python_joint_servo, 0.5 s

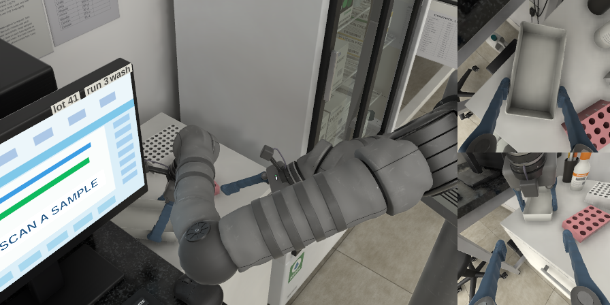R joints 34 -7 -78 87 25 -57 -138, 408 346 822, 39 74 -55, 88 -47 0, 124. L joints 36 64 -54 103 -164 94 58, 511 480 784, 24 29 -93, 76 -65 0, 103. Camera -259 829 1717, 62 -44 -66, -57 -82 2
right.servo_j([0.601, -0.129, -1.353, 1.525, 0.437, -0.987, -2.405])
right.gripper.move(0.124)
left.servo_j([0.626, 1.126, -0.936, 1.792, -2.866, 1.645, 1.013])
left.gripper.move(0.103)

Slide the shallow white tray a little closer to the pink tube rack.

left.servo_j([0.854, 1.114, -1.238, 1.850, -2.868, 1.745, 1.322])
left.gripper.move(0.095)
